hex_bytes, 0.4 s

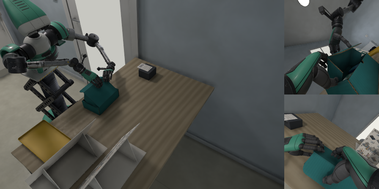R -355 957 1146, 10 98 18, 91 -2 -41, 79, tips 15 1 125, 21 93 125, 4 95 125, -12 95 122, -27 96 106. L -290 996 1198, 5 45 -89, 6 89 45, 53, tips 15 -15 124, 21 -85 125, 4 -82 125, -12 -77 122, -27 -79 109. Base. Camera 1931, -1 69 73, 100 1 0

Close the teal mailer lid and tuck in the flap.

7E882A8456737D077A4827FA8418017FF7C38028017B28008017C08008027B1826800800800800800800675800800800800800800800800800800800800800800800800800800
